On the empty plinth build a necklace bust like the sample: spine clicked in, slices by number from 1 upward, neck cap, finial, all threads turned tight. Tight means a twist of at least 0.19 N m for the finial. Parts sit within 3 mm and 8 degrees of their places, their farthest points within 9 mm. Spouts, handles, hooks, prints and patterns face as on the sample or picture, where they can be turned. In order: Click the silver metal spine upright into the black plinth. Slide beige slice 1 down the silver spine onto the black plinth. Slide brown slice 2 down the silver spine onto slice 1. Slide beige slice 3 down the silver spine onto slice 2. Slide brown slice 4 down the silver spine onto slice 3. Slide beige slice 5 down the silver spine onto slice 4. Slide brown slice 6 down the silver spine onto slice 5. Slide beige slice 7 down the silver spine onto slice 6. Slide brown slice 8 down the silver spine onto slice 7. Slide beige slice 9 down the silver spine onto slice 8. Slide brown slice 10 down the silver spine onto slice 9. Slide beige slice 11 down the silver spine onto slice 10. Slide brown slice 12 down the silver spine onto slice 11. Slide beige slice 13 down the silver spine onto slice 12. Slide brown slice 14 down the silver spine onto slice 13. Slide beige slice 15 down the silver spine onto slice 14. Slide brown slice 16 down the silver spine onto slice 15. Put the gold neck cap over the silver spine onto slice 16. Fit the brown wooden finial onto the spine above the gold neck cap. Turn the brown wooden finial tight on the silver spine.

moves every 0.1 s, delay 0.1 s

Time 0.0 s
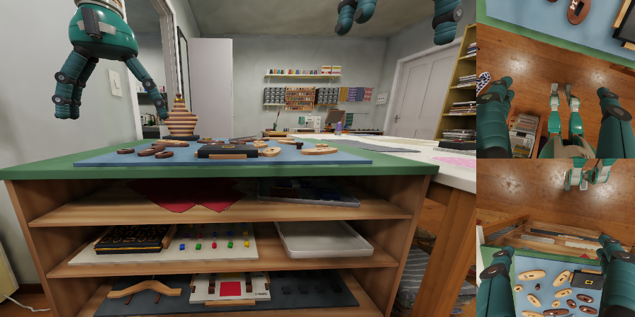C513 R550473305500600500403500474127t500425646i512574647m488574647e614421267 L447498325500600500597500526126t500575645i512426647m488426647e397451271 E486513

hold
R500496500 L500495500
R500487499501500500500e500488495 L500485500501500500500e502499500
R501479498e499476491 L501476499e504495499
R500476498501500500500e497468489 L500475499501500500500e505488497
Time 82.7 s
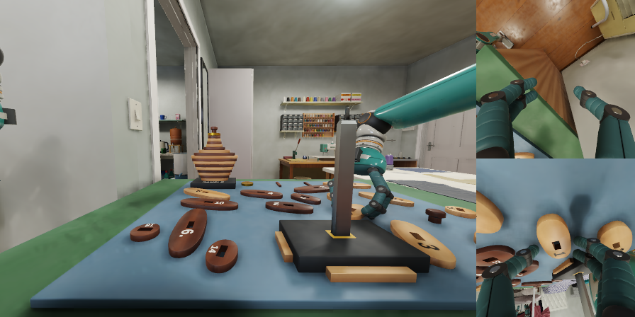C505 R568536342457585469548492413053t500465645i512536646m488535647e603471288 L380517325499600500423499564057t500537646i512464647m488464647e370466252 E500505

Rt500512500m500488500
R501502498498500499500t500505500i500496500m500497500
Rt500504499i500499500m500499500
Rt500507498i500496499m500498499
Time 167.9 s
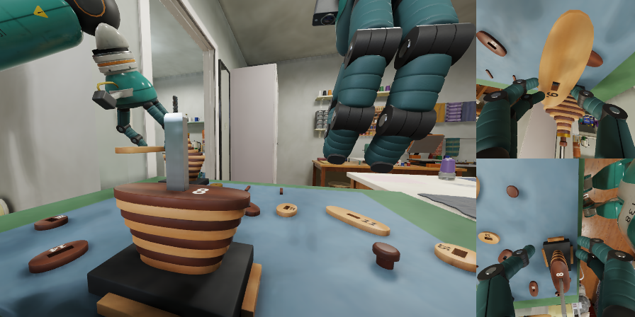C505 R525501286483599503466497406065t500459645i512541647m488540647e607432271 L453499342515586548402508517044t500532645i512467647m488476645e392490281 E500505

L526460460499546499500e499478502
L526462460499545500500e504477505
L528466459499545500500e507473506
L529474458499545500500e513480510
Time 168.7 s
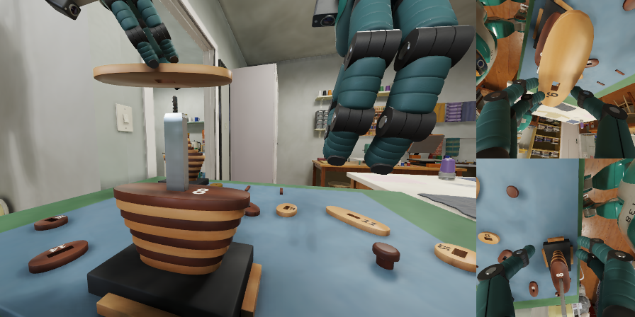C505 R525501286484599503466497406065t500459645i512541647m488540647e607432271 L478476305550587497492508599044t500532645i512467647m488476645e396472285 E500505

L509514488499511500500
L502507496
L500502499
hold
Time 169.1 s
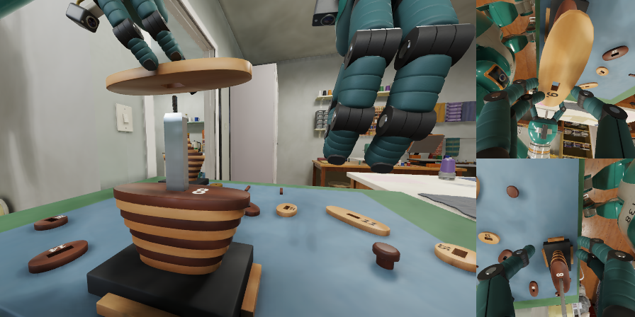C505 R525501286484599503466497406065t500459645i512541647m488540647e607432271 L483480298548587486513509599044t500532645i512467647m488476645e400476288 E500505

hold
hold
L501504501500498499500
L501508500500497499500
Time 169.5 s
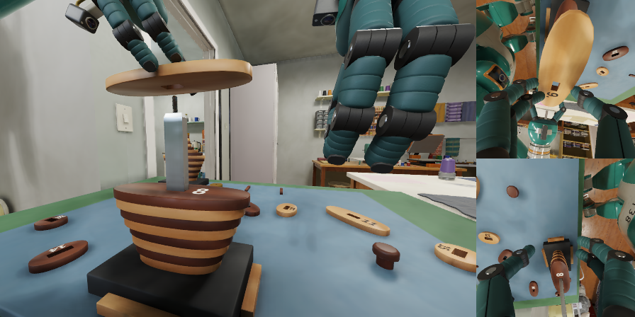C505 R525501286483599503466497406065t500459645i512541647m488540647e607432271 L483481298548587486512509599044t500532645i512467647m488476645e400476287 E500505

L501513500500498500500
L500517500
L500518500
L500517500
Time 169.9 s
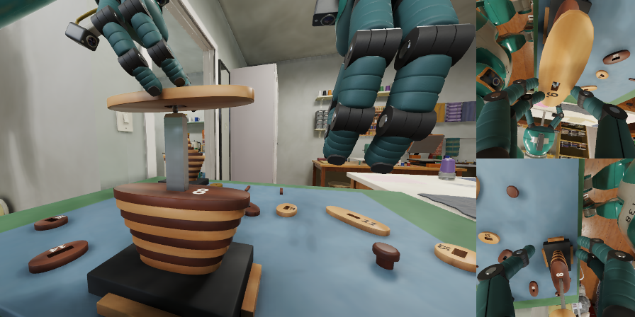C505 R525501286483599503466497406065t500459645i512541647m488540647e607432271 L484487298549586487510509599044t500532645i512467647m488476645e398479286 E500505

L500523500
L500531500
L500538500
L500539500
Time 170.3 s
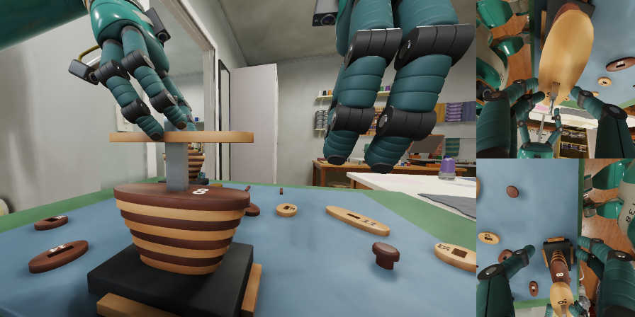C505 R525501286483599503466497406065t500459645i512541647m488540647e607432271 L484498298549586487510509599044t500532645i512467647m488476645e396485284 E500505

L500531500
L500520500t500496500i500508499
L500509500t500499500i500503500
Lt500501500i500499500m500499500
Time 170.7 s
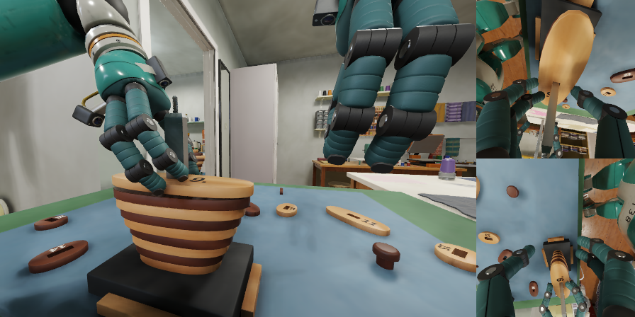C505 R525501286484599503466497406065t500459645i512541647m488540647e607432271 L484510298548586487510509599044t500532645i512467647m488476645e394493281 E500505

Lt500502500i500498500m500498500
Lt500503500i500496500m500496500
Lt500504500i500496500m500495500
Lt500506500i500494500m500488501
Li500498500m500489501
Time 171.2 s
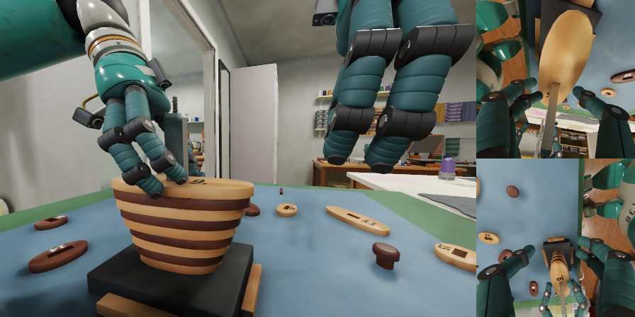C505 R525501286484599503466497406065t500459645i512541647m488540647e607432271 L484510298548587487510509599052t500536646i512462647m488472646e394493281 E500505

hold
Lm500496500
Lm500498500
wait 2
L490493503t500497500i500502500m500502500
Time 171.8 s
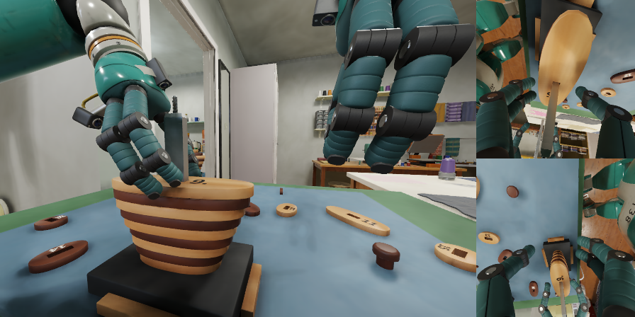C505 R525501286484599503466497406065t500459645i512541647m488540647e607432271 L484510298548587487510509599062t500540646i512461647m488462646e394493281 E500505

L479486507t500494499i500505499m500505499
L471481513t500498500i500502500m500502500
L470481519t500501500m500499500
L478487536500502500500i500499500
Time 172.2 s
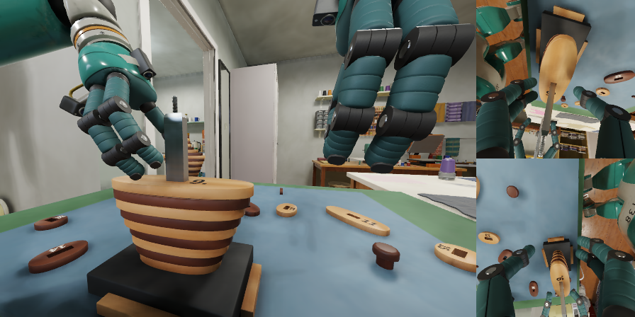C505 R525501286483599503466497406065t500459645i512541647m488540647e607432271 L476505301549586487510509599055t500536645i512464647m488464646e390490278 E500505

L487494553500505500500i500499500
L490502561500506500500
L487506563500506500500e524486520
L478514557501506501500e519483515
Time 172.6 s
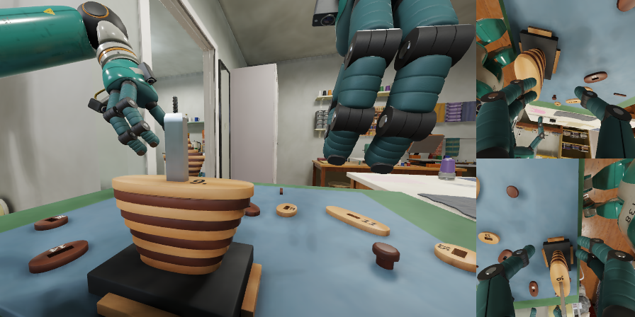C505 R525501286484599503466497406065t500459645i512541647m488540647e607432271 L468502321548586484516510598059t500538645i512463647m488463646e394487283 E500505

L469520550501506501500e515485511
L461527542501506501500e512493508
L457532536501505501500e512499508
L457534532501505501500
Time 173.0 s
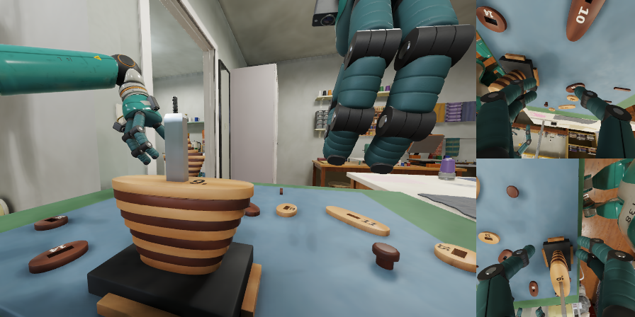C505 R525501286484599503466497406065t500459645i512541647m488540647e607432271 L456509342546586479525510596059t500539645i512463647m488463646e402481288 E500505

L461534528501505501500
L471533519501504501500
L482530512501502501500
L491521506501501501500
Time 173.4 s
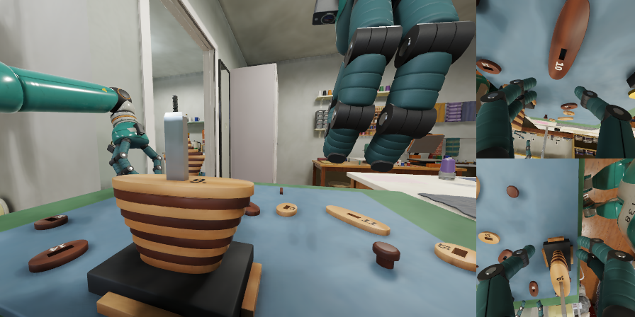C505 R525501286484599503466497406065t500459645i512541647m488540647e607432271 L439523353545586476531510594059t500539645i512463647m488463646e410481293 E500505

L497510503
hold
hold
hold
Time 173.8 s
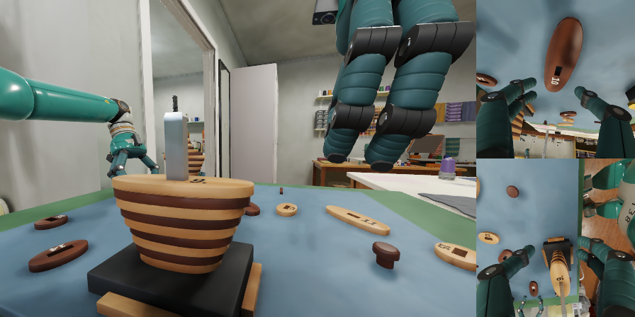C505 R525501286484599503466497406065t500459645i512541647m488540647e607432271 L437529355544586476532509594059t500539645i512463647m488463646e413482294 E500505

L500508500501500500500
L499516501502500499500
L499518501
L500514501
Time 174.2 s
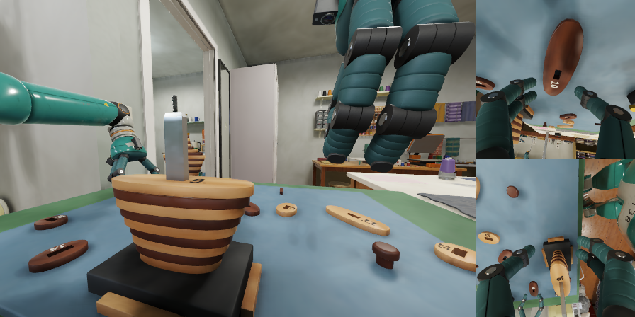C505 R525501286483599503466497406065t500459645i512541647m488540647e607432271 L437532355545587478532508594059t500539645i512463647m488462646e412484293 E500505

L500513500
L500511500
L500507500
hold
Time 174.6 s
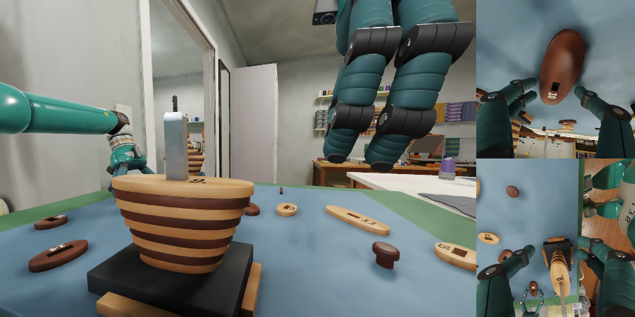C505 R525501286484599503466497406065t500459645i512541647m488540647e607432271 L437537355545587478532507594059t500539645i512462647m488462646e413486293 E500505

hold
L500503500499500501500t500496500i500504500m500504500
L500502500498500501500t500488500i500512500m500512500
L500502500
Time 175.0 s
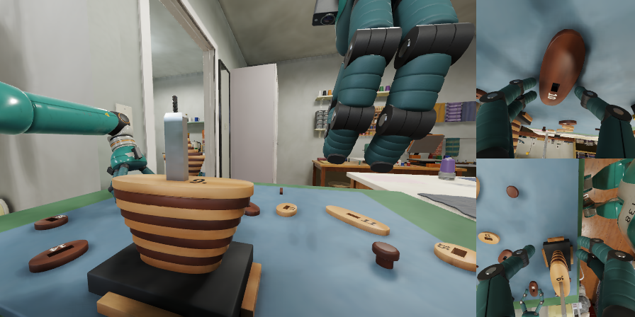C505 R525501286483599503466497406065t500459645i512541647m488540647e607432271 L437538355545587478532508594059t500538645i512462646m488463646e414486294 E500505

L500502499499500501500t500488500i500510500m500506500
Lt500498500i500502500m500500499
Lt500495498i500505498m500501499
Lt500494498i500506498m500502499
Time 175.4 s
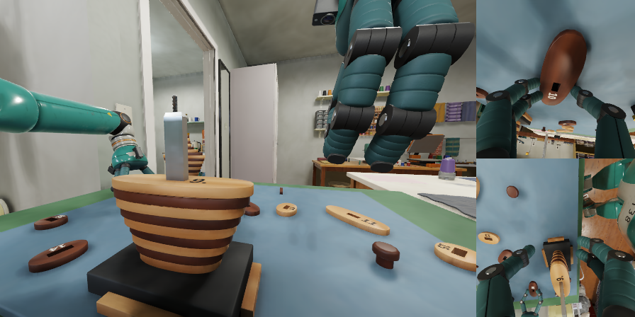C505 R525501286484599503466497406065t500459645i512541647m488540647e607432271 L437537355544587477532509594045t500532646i512469647m488472646e415486294 E500505

Lt500492498i500508499m500504500
hold
L499500499
L499496500
L500484499
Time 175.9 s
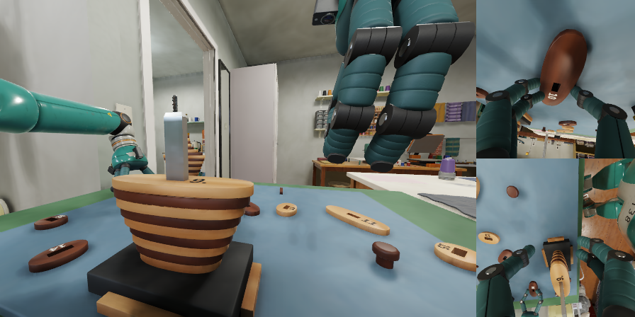C505 R525501286484599503466497406065t500459645i512541647m488540647e607432271 L437537355544587477532509594042t500532645i512470647m488476646e415486294 E500505

L503470497500499500500
L508462489
L514460481500498500500
L519458475500497500500
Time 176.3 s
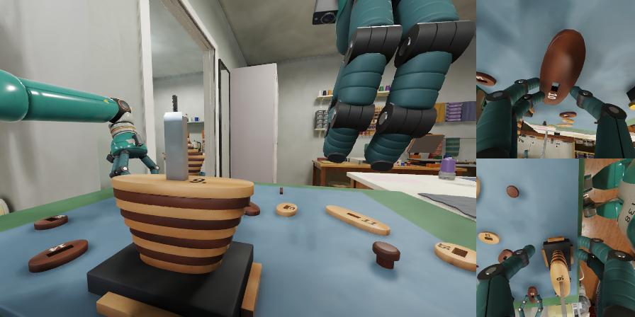C505 R525501286483599503466497406065t500459645i512541647m488540647e607432271 L439527353544587477531509595042t500531645i512469647m488476646e409482292 E500505

L525454468499496499500e471486484
L530450463499496499500
L531450460499496499500
L532449460499496499500
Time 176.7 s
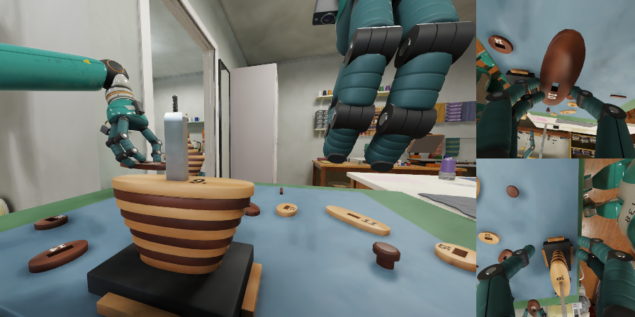C505 R525501286483599503466497406065t500459645i512541647m488540647e607432271 L449507340545587480526509596042t500531645i512469647m488476646e397477286 E500505

L531449462499496499500
L533451461500496499500
L534455458500496499500
L537464454499496500500
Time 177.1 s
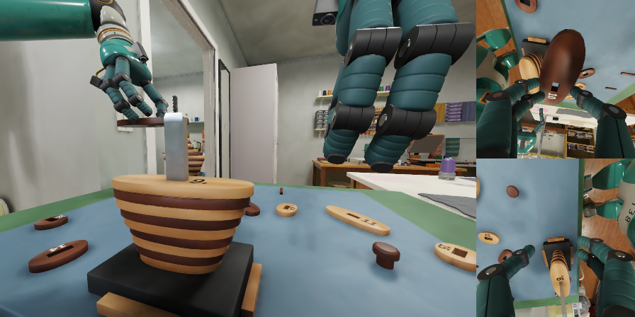C505 R525501286483599503466497406065t500459645i512541647m488540647e607432271 L463486324546587483520509598042t500531645i512469647m488476646e393469283 E500505

L540478450499496500500
L537495454499496499500
L528510465499497499500
L518516478
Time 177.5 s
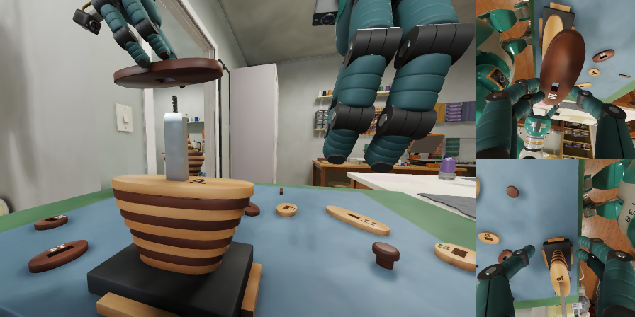C505 R525501286483599503466497406065t500459645i512541647m488540647e607432271 L479476304547587486514509599042t500531645i512469647m488476646e394464283 E500505

L508512490
L502505498
hold
hold
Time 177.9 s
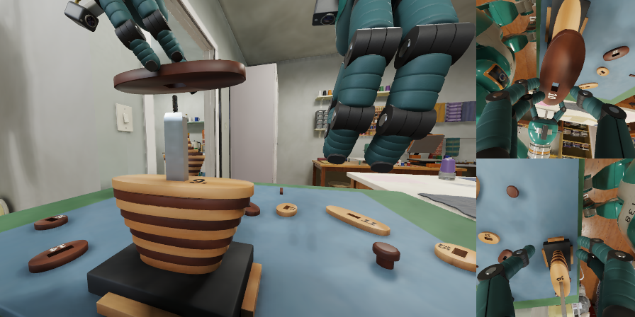C505 R525501286484599503466497406065t500459645i512541647m488540647e607432271 L484480298548587486512509599042t500531645i512469647m488476646e394465283 E500505

hold
L499504501500499500500
L498508502500497500500
L499513501t500494499i500509498
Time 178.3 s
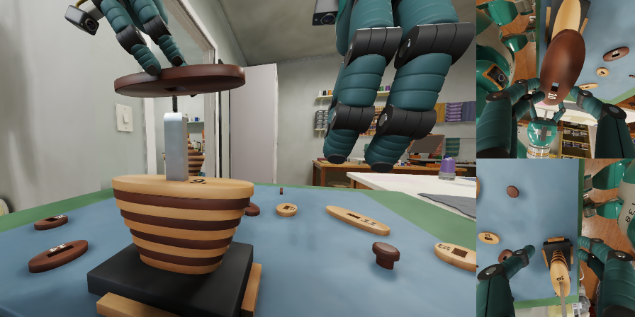C505 R525501286483599503466497406065t500459645i512541647m488540647e607432271 L483482298548587486511510599042t500531645i512469647m488476646e394466283 E500505

L499516501
L500516500
L500516500
L500521500
